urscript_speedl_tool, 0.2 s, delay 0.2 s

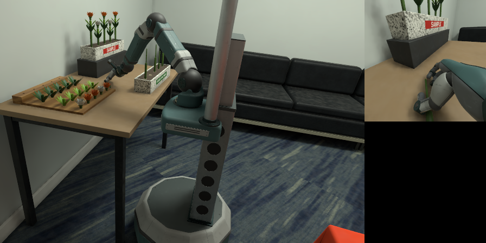R -445 507 1580, -70 72 -3, -5 -1 100, 29, tips 16 17 107, 16 77 107, 6 44 74. Base. Camera 1281, 5 43 90, 99 -11 0

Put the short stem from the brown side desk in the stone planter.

speedl(in_tool([-0.008, -0.001, 0.010, 0.00, 0.00, 0.00]), a=5)
rq_move(179)
set_thumb([0.000, 0.000, 0.000])
set_index([0.000, 0.000, 0.000])
set_middle([0.000, 0.000, 0.000])
set_base([0.000, 0.000, 0.00])
